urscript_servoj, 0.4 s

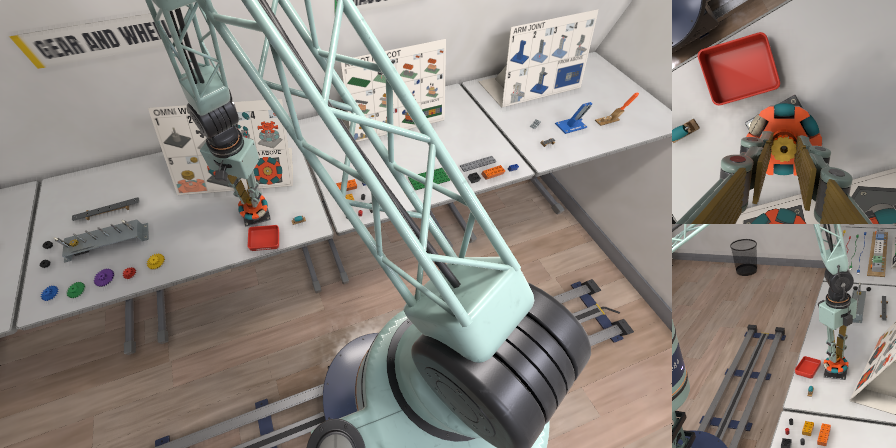R joints -23 54 113 0 13 60, 680 272 93, 0 0 -100, 60 80 0, 28. Torso joints 256. Camera 43 189 919, 47 -16 -87, -32 -95 0
servoj([-0.3974, 0.9440, 1.9661, -0.0039, 0.2313, 1.0484])
rq_move(214)
set_torso([0.256])

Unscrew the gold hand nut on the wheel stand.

servoj([-0.3972, 0.9438, 1.9666, -0.0027, 0.2304, 0.3599])
rq_move(222)
